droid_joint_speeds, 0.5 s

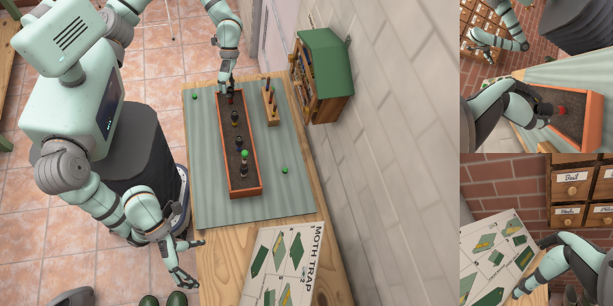R joints 33 17 24 144 52 -164 148, 429 -412 1044, 75 -2 -66, -4 -100 -2, 81, tips 13 -10 103, 18 89 104, 3 90 105. L joints 120 79 -124 115 -43 41 74, 445 189 954, 27 -6 -96, 29 96 2, 31, tips 13 -17 105, 20 -61 106, 6 -61 106. Torso joints 217. Base. Camera 531 -505 1857, -6 44 -90, 99 10 -2

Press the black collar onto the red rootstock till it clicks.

[0.00, 0.00, 0.00, 0.00, 0.00, 0.00, 0.00, 0.00, 0.000, 0.000, 0.000, 0.000, 0.000, 0.000, 0.000, 0.000, 0.000, 0.04, -0.19, 0.01, -0.42, 0.05, 0.76, -0.12, 0.61, 0.000, 0.000, 0.000, 0.000, 0.000, 0.000, 0.000, 0.000, 0.000, 0.000, 0.000, 0.000, 0.000]
